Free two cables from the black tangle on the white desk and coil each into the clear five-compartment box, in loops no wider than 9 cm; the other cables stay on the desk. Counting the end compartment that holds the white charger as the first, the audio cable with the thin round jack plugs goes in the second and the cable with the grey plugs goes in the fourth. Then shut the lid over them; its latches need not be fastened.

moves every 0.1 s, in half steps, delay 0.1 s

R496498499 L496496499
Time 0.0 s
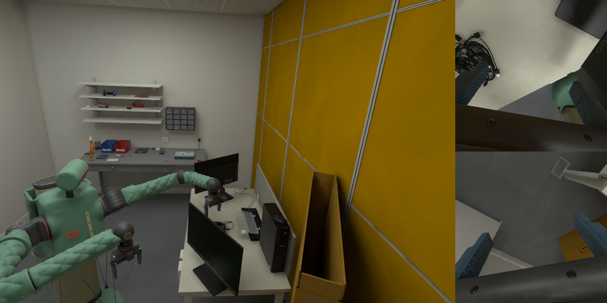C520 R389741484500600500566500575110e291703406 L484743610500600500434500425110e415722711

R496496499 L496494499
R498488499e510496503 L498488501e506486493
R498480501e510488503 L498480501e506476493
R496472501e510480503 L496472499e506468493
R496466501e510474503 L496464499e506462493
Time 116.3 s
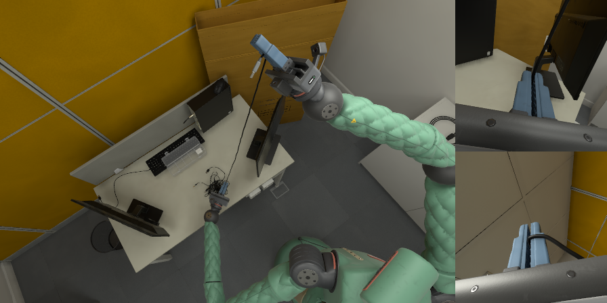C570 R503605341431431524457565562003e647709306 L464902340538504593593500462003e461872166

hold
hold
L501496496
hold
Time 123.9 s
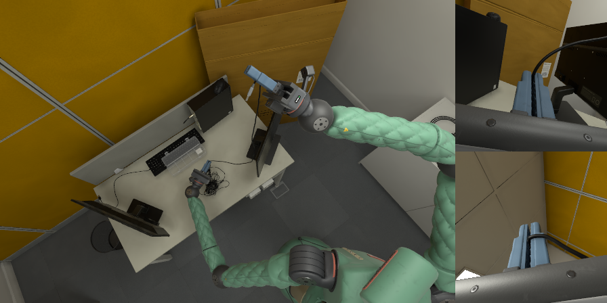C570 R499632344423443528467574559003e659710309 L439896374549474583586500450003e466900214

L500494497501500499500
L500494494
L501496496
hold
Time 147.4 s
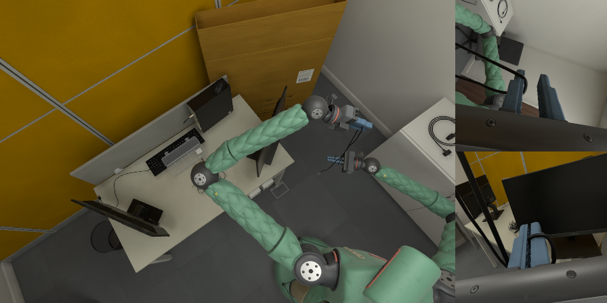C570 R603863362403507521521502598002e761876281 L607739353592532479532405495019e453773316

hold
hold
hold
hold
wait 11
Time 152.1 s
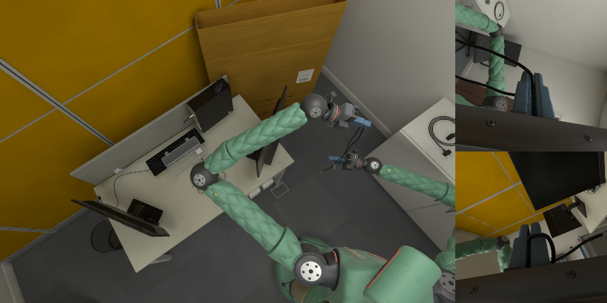C570 R604859361402504521498596471003e769854290 L606734353593531480530405493003e453772315

R504508499394504523500
R504508496394504523500
R504506496395504521500
R503508497394502523500
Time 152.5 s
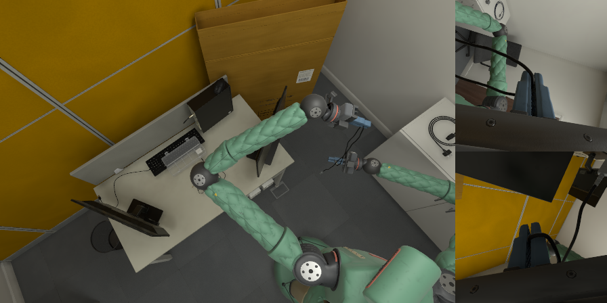C570 R604862361402504521482535408003e770846293 L606734353593531480530405493003e453772315

R503508497395502521500
R501508496395504521500
R503508497392504521500
R504508496395504521500
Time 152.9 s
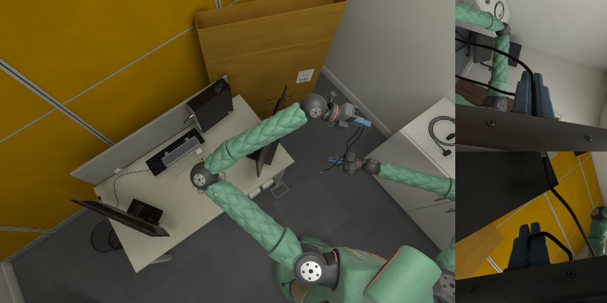C570 R604865361402504521479465409003e770842295 L606734353593531480530405493003e453772315

R504508496395504521500
R503508497394504523500
R503508497401504521500
R503504497438504513500
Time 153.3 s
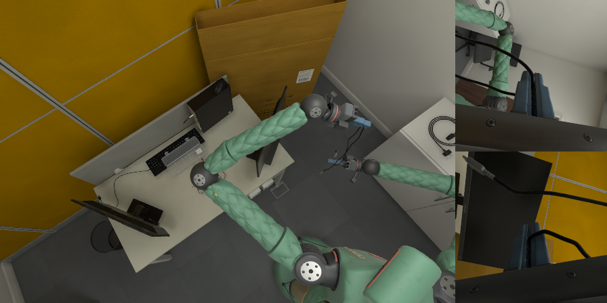C570 R605867361402504520489408463003e770835298 L606734353593531480530405493003e453772315

hold
R501498499499500501500
R501496499
R503496497500500500500
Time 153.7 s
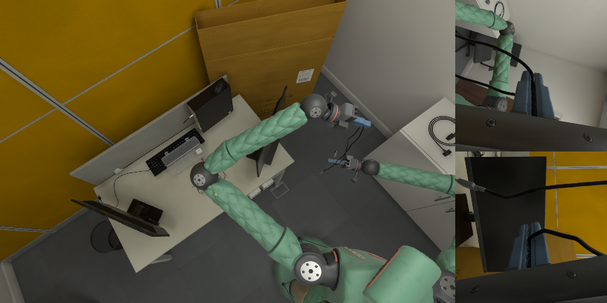C570 R605867361402503521492402480003e770834299 L606734353593531480530405493003e453772315

hold
hold
R500498497
hold
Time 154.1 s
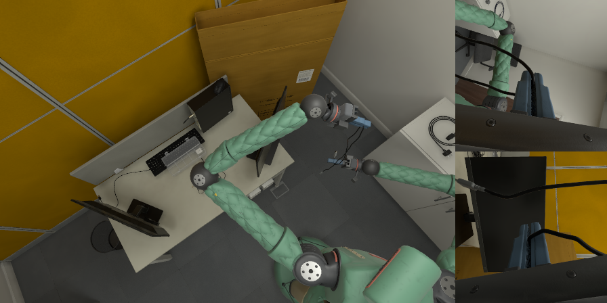C570 R605867361402504521492402480003e770833299 L606734353593531480530405493003e453772315

hold
hold
R503498497484504504515
R506500497470506507533
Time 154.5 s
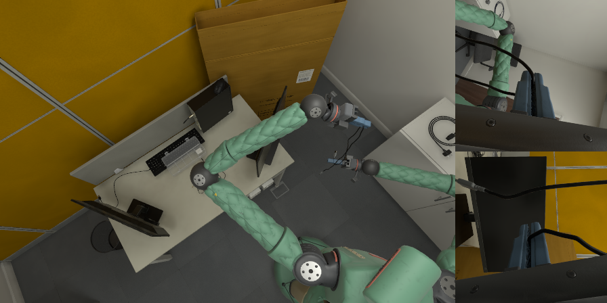C570 R605867361402504521492402481003e770833299 L606734353593531480530405493003e453772315

R510500496466508508500
R516500496465510509528
R524500496464516512500
R531498498463522514516
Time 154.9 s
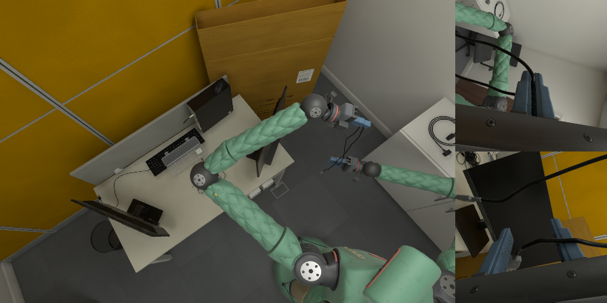C570 R608868361404503529500401511051e773840293 L606734353593531480530405493003e453772315

R534498495466524514500
R531490492473520512500
R530488493474518511500
R527472490470512512514
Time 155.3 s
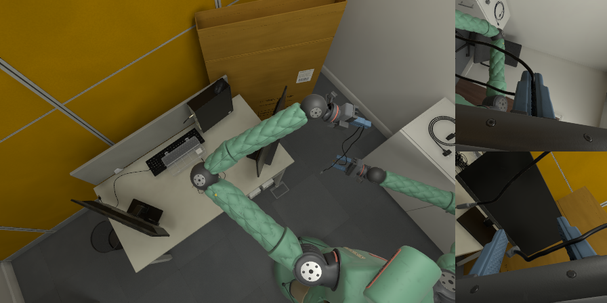C570 R615867361409504542512406533067e775862276 L606734353593531480530405493003e453772315

R523446483464504518500
R516418479459496523507
R505402476453494526500
R496392479449492525500
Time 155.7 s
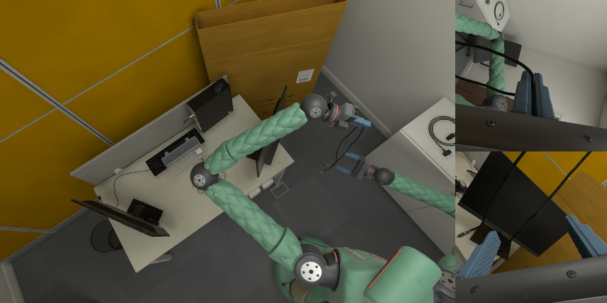C570 R618852357409502541525424560089e778858274 L606734353593531480530405493003e453773315

R488388479443492525500
R483378483439492526503
R476382481437492527500e480480545
R478394486446492522500e481474546
